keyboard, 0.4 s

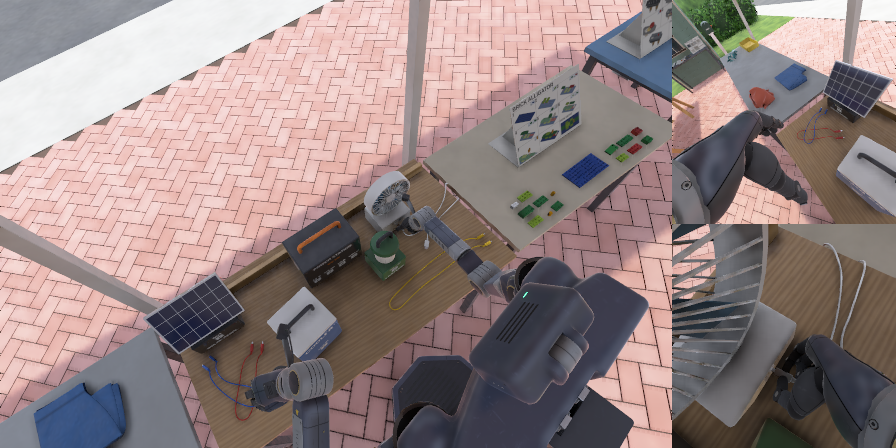R 93 1390 740, -66 75 -4, 58 54 61, 0, tips 19 36 106, 18 57 109, 6 46 62, -11 43 56, -22 42 51. L -262 927 109, -5 96 26, 94 -5 34, 96, tips 15 12 123, 21 -106 124, 4 -106 125, -13 -107 122, -28 -104 102. Base. Camera 1426, -11 87 49, 99 13 0

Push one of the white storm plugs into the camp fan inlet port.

R> d5 f6 s5
